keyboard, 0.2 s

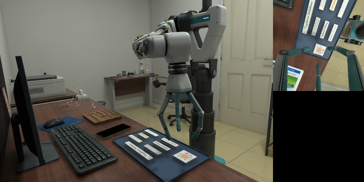R 137 256 554, 4 100 -2, 92 -3 39, 77, tips 0 -45 200, 39 22 200, -39 22 200. Base. Camera 355, -1 18 98, 100 5 0

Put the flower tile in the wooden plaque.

> d6 f23 s3 i1 q5 j1
